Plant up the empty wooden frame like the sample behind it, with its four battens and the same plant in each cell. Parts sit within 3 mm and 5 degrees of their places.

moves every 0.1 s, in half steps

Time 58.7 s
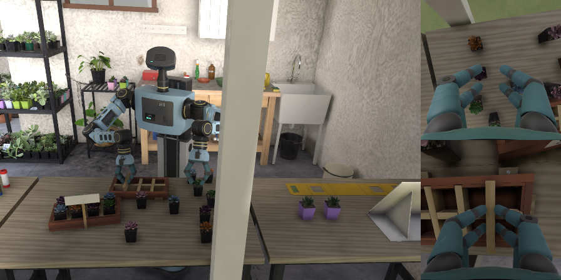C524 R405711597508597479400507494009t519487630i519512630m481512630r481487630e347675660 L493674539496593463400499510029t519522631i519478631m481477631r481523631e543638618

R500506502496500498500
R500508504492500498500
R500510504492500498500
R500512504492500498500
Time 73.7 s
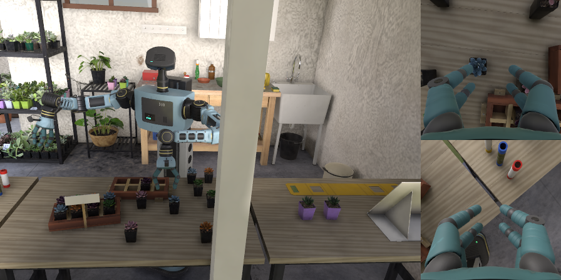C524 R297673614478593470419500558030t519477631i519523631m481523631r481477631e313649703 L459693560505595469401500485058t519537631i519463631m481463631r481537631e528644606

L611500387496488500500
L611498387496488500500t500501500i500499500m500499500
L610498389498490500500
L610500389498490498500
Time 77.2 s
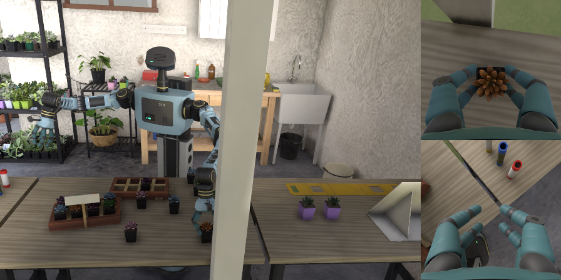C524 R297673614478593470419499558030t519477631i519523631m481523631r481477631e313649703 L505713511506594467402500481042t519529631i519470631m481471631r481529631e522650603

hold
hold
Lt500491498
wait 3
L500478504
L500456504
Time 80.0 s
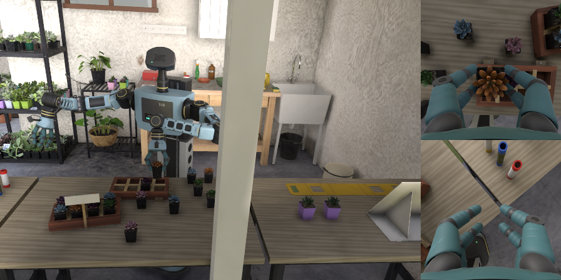C524 R297673614478593470419499558030t519477631i519523631m481523631r481477631e313649702 L443686589503594466400500491041t519528631i519471631m481471631r481529631e517643600

L414528609e392474466
L433552590502502502500e405490480
L457560559e437512490
L476554536e464520496
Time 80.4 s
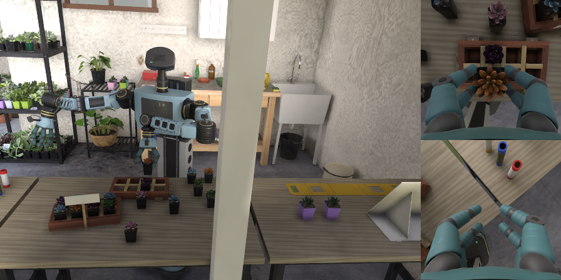C524 R297673614478593470419500558030t519477631i519523631m481523631r481477631e313649702 L431691604502594466400500492041t519528631i519471631m481471631r481529631e500641595

L491536517e486518499
Le494510500
hold
hold
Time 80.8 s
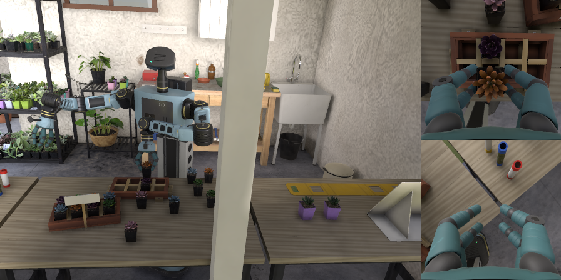C524 R297673614478593470419500558030t519477631i519523631m481523631r481477631e313649702 L428697607502594467400499492041t519528631i519471631m481471631r481529631e498643595

hold
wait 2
L504500500
L506500500
hold
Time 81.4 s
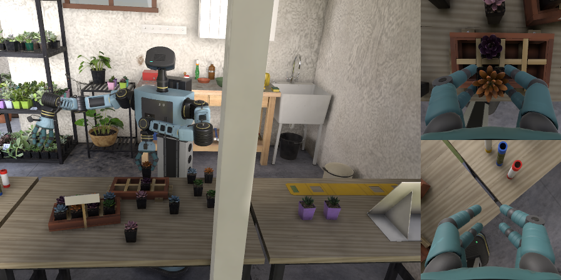C524 R297673614478593470419500558030t519477631i519523631m481523631r481477631e313649702 L428697607502594467400499492041t519528631i519471631m481471631r481529631e498643595

hold
hold
hold
L500516502
L500534502498502498500
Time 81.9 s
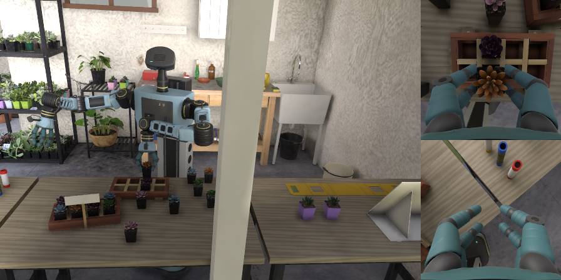C524 R297673614478593470419500558030t519477631i519523631m481523631r481477631e313649702 L429697607502594467400499492041t519528631i519471631m481471631r481529631e498643595

L500552502
L502556502
L502550502
L504538500
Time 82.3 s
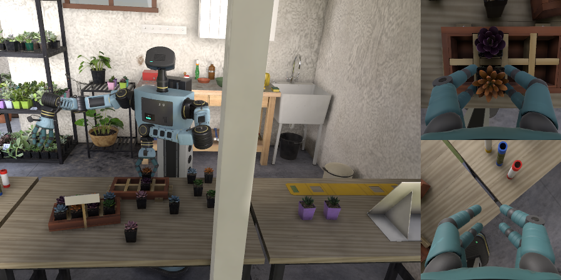C524 R297673614478593470419500558030t519477631i519523631m481523631r481477631e313649702 L428707607503594466400500493041t519528631i519471631m481471631r481529631e497647596

L502528500
L502522502
L502514502
hold
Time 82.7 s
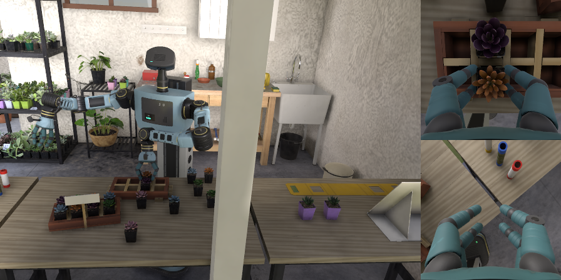C524 R297673614478593470419500558030t519477631i519523631m481523631r481477631e313649702 L428711607502594466400500493041t519528631i519471631m481471631r481529631e497650596

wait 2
Lt500494499i500512497m500512497r500489498
Lt500498499i500504499m500504499r500496499
Lt500501500i500499500m500499500r500501500
Lt500503500i500497500m500497500r500503500
Lt500505500i500495500m500495500r500505500
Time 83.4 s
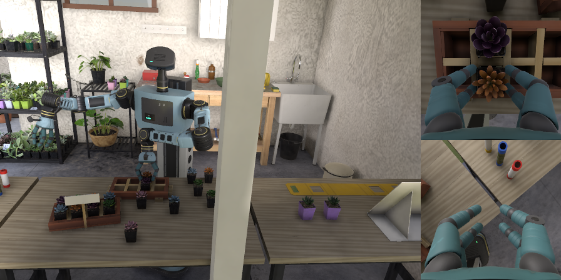C524 R297673614478593470419500558030t519477631i519523631m481523631r481477631e313649702 L428711607502594466400500493045t519530631i519469631m481469631r481530631e497650596

Lt500508500i500493500m500492500r500508500
Lt500506500i500495500m500494500r500506500
Lt500503500
Lm500499500r500501500
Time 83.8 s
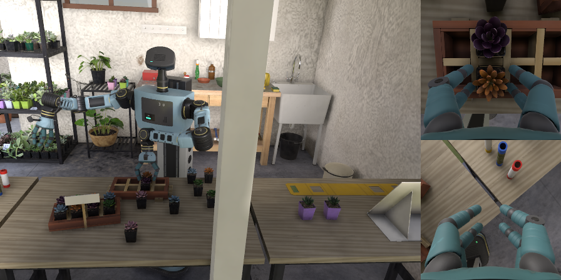C524 R297673614478593470419500558030t519477631i519523631m481523631r481477631e313649702 L428711607502594466400500493058t519537631i519463631m481463631r481537631e497650596

hold
L502496502
L502482502
L502462500
L506434496
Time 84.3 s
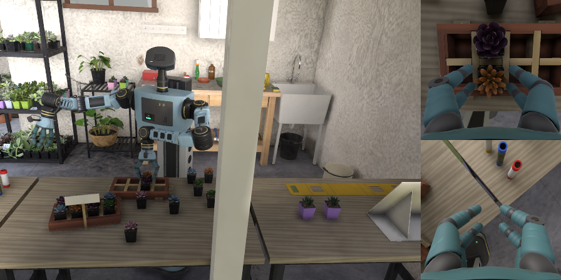C524 R297673614478593470419500558030t519477631i519523631m481523631r481477631e313649702 L428709607502594466400500493058t519537631i519463631m481463631r481537631e497649596

L513412487
L538416458500498500500
L562434428502496500500r500501500
L584464401
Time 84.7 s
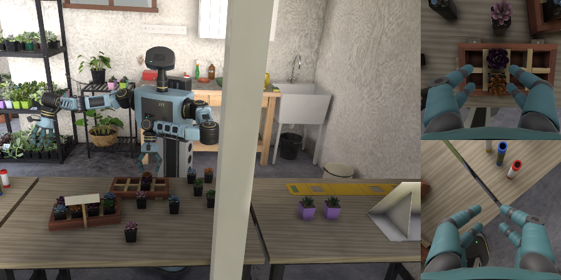C524 R297673614478593470419500558030t519477631i519523631m481523631r481477631e313649702 L435694599503594467400500492058t519537631i519463631m481463631r481537631e505642596

L594484390502494500500t500501501i500499500m500499500
L597494386
L595498386500494500500t500501500
L595498386500494500500i500499500
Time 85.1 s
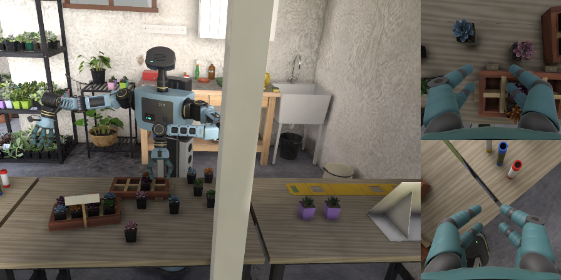C524 R297673614478593470419500558030t519477631i519523631m481523631r481477631e313649702 L449693581503595468401500490059t519538631i519463631m481462631r481537631e524640603

L593502386502494500500
L588510397
L577522411500496500500m500499500r500501500
L556528434
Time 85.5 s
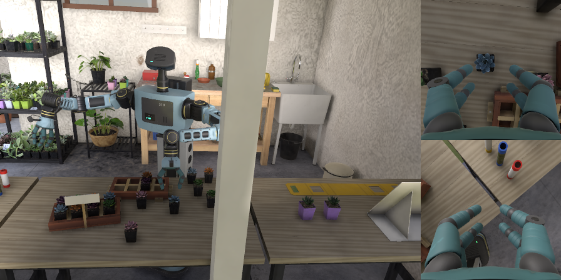C524 R297673614478593470419500558030t519477631i519523631m481523631r481477631e313649702 L465696562504595469401500487060t519538631i519462631m481462631r481538631e533640609

L538528458
L519518479
L508510492
hold
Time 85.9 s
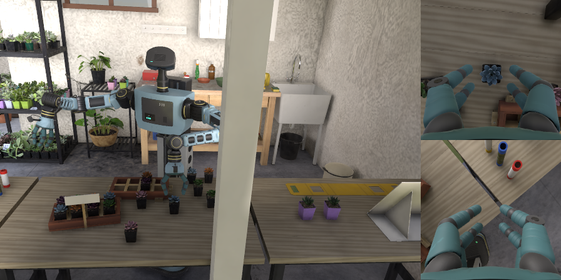C524 R297673614478593470419499558030t519477631i519523631m481523631r481477631e313649702 L468699557504595469401500486060t519538631i519462631m481462631r481538631e534641610

hold
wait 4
L498498504
hold
hold
